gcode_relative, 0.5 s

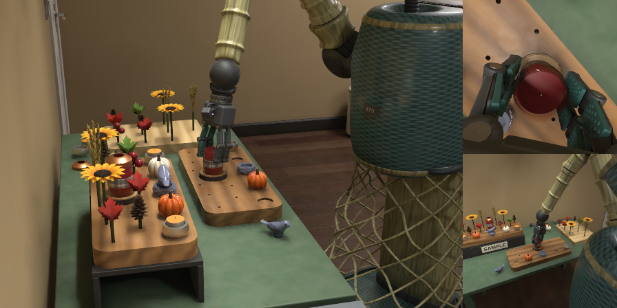R 635 -202 109, 21 2 -98, 9 -100 0, 57. Camera 1636 1154 746, -58 -73 -35, -79 62 0

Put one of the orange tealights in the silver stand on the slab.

G91 G1 X0.3 Y0.3 Z1.9 A0.0 B0.0 C0.0 S69.8
